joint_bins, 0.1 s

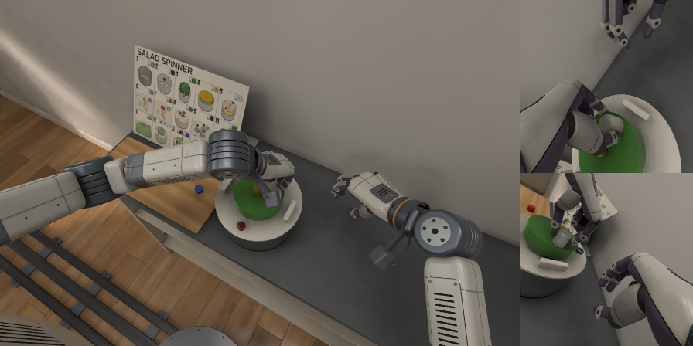R joints 33 46 -27 95 91 -59 -43, 580 -207 198, 17 30 -94, 47 81 35, 27, tips 15 26 124, 24 68 126, 6 68 125, -9 40 66, -21 39 60. L joints 50 11 -58 99 29 -87 40, 537 -56 180, -6 1 -100, -91 42 6, 11, tips 17 -27 124, 15 -61 125, 7 -45 63, -10 -43 56, -22 -42 51. Torso joints 811. Base. Camera 241 -194 753, 47 29 -83, 49 -87 -2

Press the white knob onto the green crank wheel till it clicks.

128 128 128 128 128 128 128 70 128 128 128 128 128 128 128 128 128 128 128 128 128 128 128 127 128 127 127 127 130 128 0 126 144 133 125 113 134 128 128 128 128 128 128 128 128 128 128 128 128 128
